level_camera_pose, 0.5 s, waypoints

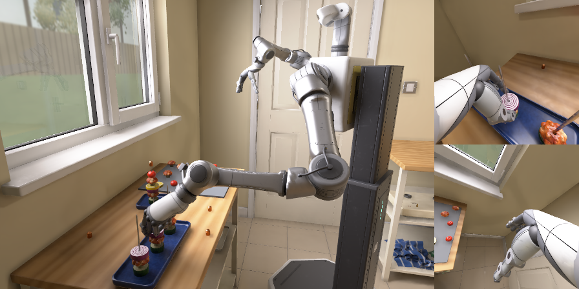R 165 106 1565, 0 100 0, -73 0 69, 104, tips 9 -10 133, 25 112 135, 7 113 135, -11 113 131. L -188 459 741, -26 91 33, 77 0 63, 27, tips 13 -18 134, 17 -75 135, 7 -49 67, -11 -46 60. Base. Camera 536, 0 26 97, 100 1 0
R541527641500600500427500569104t500500500i500500500m500500500r500500500 L453615435474591533577500563027t500500500i500500500m500500500r500500500 B500500500

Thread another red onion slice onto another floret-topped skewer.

L453615435473591533577500563013t499499500i499501500m500501501r500500501
